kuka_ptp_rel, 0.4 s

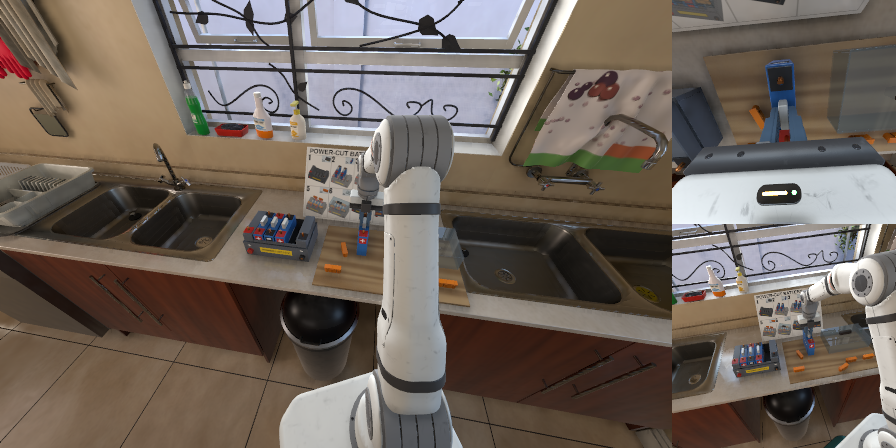R joints 14 31 95 0 54 10, 603 -138 120, 0 0 -100, -42 -91 0, 12. Torso joints 533. Base. Camera 5 128 673, 73 -19 -66, -26 -97 0

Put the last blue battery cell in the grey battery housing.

PTP_REL {A1 0.07, A2 -0.76, A3 -0.31, A4 0.10, A5 0.95, A6 -2.72}
GRIP(0.0)
